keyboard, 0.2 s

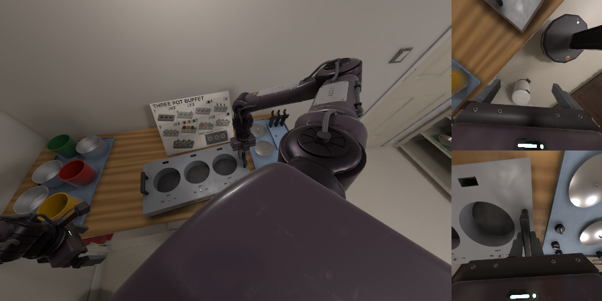R 87 647 413, 6 98 -20, 96 0 29, 15. L -415 546 27, 0 100 0, 76 0 -64, 110. Base. Head -49 55. Camera 761, 0 82 57, 100 0 0

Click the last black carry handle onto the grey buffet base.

R> z19
